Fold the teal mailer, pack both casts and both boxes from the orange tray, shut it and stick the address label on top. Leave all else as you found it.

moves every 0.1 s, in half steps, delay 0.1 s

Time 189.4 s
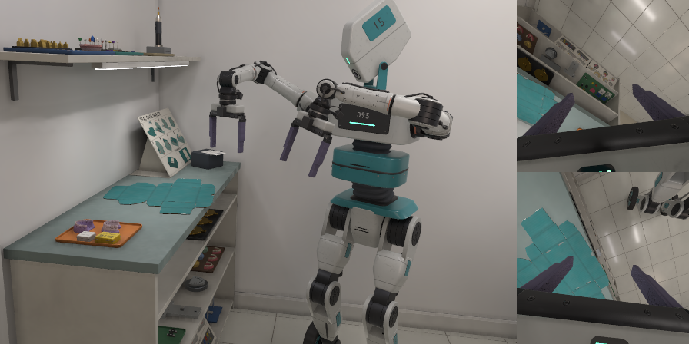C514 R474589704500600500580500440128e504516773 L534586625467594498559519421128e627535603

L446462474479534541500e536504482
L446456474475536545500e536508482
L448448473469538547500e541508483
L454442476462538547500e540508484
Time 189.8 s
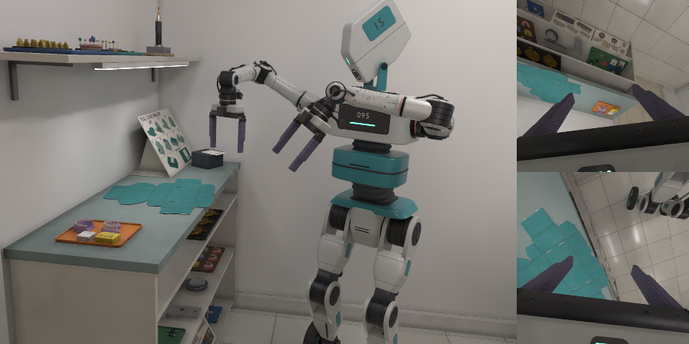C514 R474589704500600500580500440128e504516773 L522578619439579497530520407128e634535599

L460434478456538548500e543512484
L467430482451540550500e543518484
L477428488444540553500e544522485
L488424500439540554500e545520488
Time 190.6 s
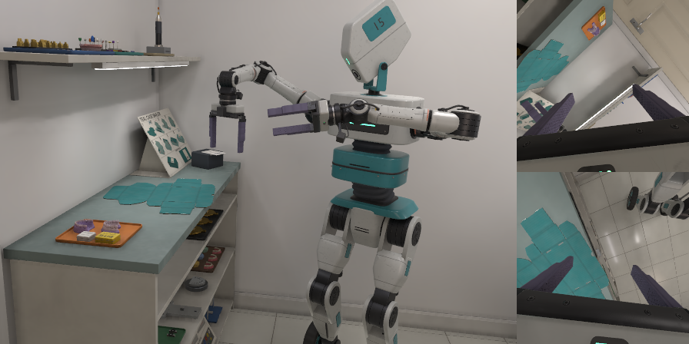C514 R474589704500600500580500440128e504516773 L512549616402518508483447417128e652542594

L551444590434540547500
L559458599437540541500e523510497
L568476604438540537500e520508498
L570496604439540531500e514502499
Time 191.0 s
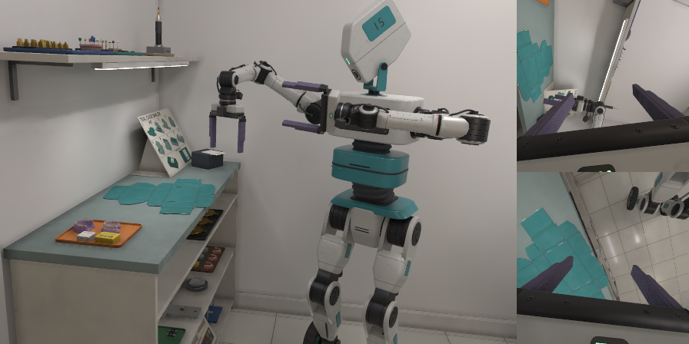C514 R474589704500600500580500440128e504516773 L522535634407493535492408461128e659544593

L572514598441540525500e512498500
L574532587439540519500e512496500
L573550573438536516500e513490501
L570566554437534511500e513490501
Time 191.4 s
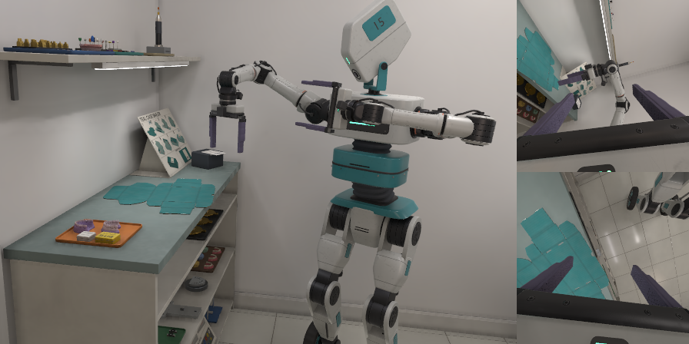C514 R474589704500600500580500440128e504516773 L540537658426500567511401512128e662544593

L565578535436530508500e509498501
L558586516438526506500e509498501
L551590496438522502500e509496501
L546588479437518499500e509496501
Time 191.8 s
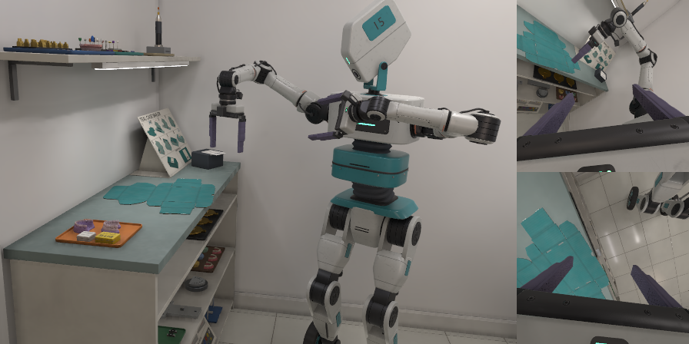C514 R474589704500600500580500440128e504516773 L554554666441530575526419552128e665543593

L539582463440514499500e511492502
L533576450443510498500e511492502
L526566438445508497500e506494501
L521556431447504498500e508492502
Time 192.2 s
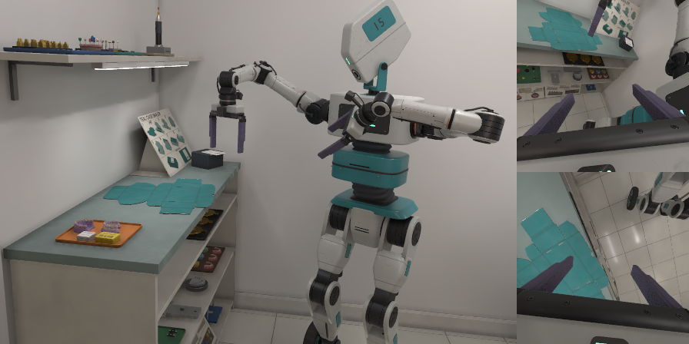C514 R474589704500600500580500440128e504516773 L563572658448561560532449580128e668542593

L519546427450500498500e505492503
L516536428453498497500e506494501
L511526427457496497500e504498500
L510516429462496498500e504498500
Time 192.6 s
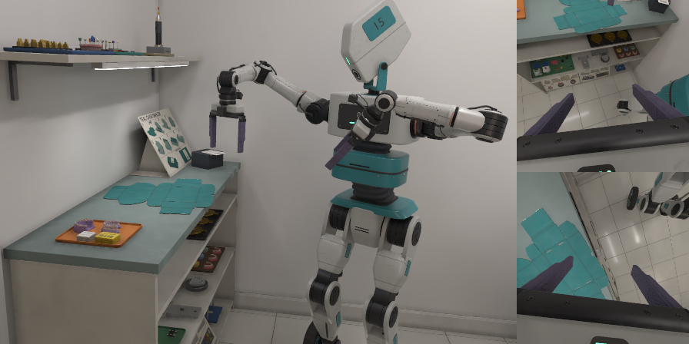C514 R474589704500600500580500440128e504516773 L567582643450580533533482593128e670541593

L509510435466496498500e504498500
L508506441471494498500e504498500
L506502448475494499500e502498501
L505498456479494499500e502496501
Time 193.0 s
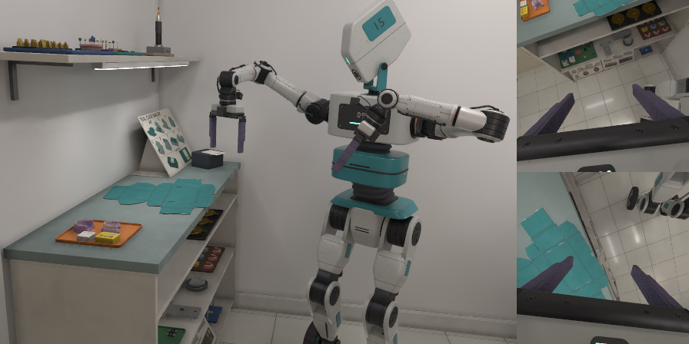C514 R474589704500600500580500440128e504516773 L569585628450586510530506595128e671541594

L505496465483496501500e501494503
L504496474486496501500e502496501
L502498485491498499500
L501500494
